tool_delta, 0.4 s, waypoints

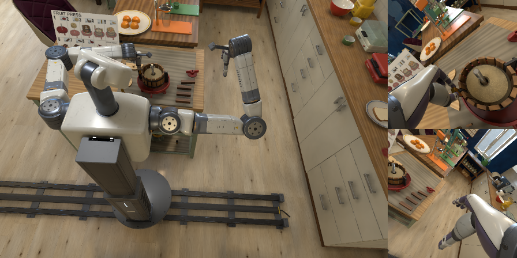R 202 737 800, 0 100 0, 1 0 100, 96, tips 15 -12 123, 21 106 124, 4 106 125, -13 107 122, -28 104 102. L -254 993 1020, 0 100 -2, -1 -2 -100, 3, tips 15 -33 124, 16 -58 126, 6 -45 65, -10 -42 57, -22 -41 52. Base. Camera 2023, 7 86 51, 100 -8 0

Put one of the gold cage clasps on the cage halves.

R500500500 L500500506500500500497t501495499i501504499m500501500r500500500l500500500 B500500500
